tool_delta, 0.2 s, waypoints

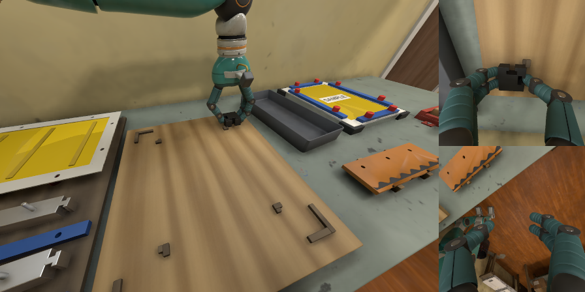R 468 48 50, 0 100 0, 98 0 -19, 59, tips 0 -39 146, 12 38 147, -12 38 147. L 31 205 358, 4 100 0, -95 4 -31, 37, tips 0 27 145, 12 -28 146, -12 -28 146. Base. Head 12 41. Camera 248, 0 66 75, 100 0 0

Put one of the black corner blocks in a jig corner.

R500499500500500500501t500499500i500501500m500501500 L500501500500500500486t500499500i500501500m500501499 B500500500 E500495
